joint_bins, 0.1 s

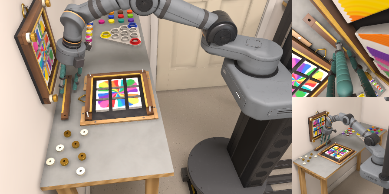R joints 32 -28 59 55 -14 57 -112, 771 -113 50, 30 0 -96, 95 4 30, 49. Torso joints 700. Camera 544 667 700, -9 -72 -69, -99 12 0

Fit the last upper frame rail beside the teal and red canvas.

128 129 129 127 128 128 128 97 128
